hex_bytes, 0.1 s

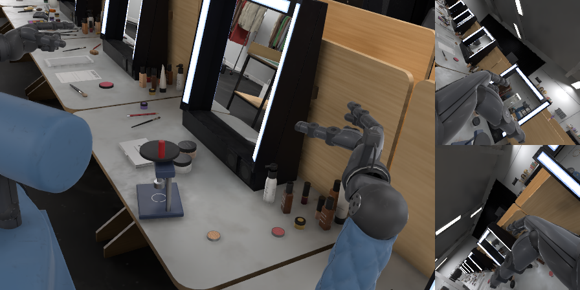R 211 307 699, -56 -4 83, 83 -3 56, 96, tips 17 -13 122, 29 106 123, 6 107 125, -18 107 121. L -346 306 1093, 99 2 11, 11 2 -99, 71, tips 17 13 122, 29 -105 124, 6 -44 75, -13 -40 67. Camera 822, 3 47 88, 100 -7 0

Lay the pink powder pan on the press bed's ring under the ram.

8007FF8008008008000008008008008008008008008008008008008007D880B8367E47EE85551B8007C58187F288181A800800800800800800
